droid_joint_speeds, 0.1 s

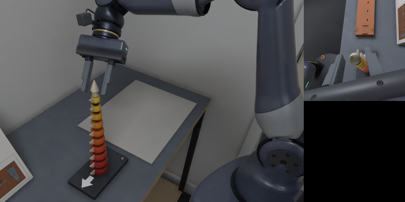R joints -25 31 71 38 92 69, 400 311 311, -45 48 -76, 74 67 -2, 39. Torso joints 466. Base. Camera -69 516 661, 62 -51 -60, -58 -81 8

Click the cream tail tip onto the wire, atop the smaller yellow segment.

[0.05, 0.02, -0.04, -0.01, 0.05, -0.02, 0.65, 0.000, 0.000, 0.000, 0.00]
